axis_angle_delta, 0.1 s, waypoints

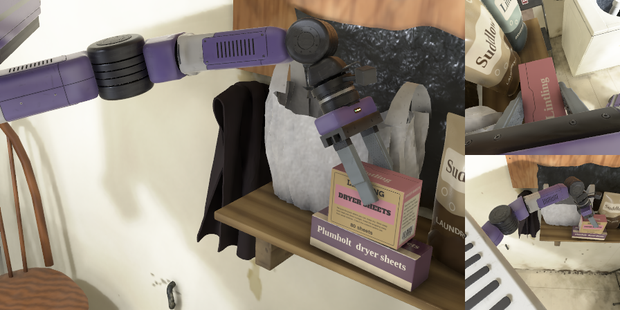R 192 -786 139, -42 -39 -82, -68 73 0, 59. Camera -670 -472 570, 92 -8 -39, -8 -100 2

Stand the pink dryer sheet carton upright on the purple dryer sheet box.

position: 0.0 0.0 -0.4; rotation: -0.73 0.26 0.64 0.2; gripper: 5.7
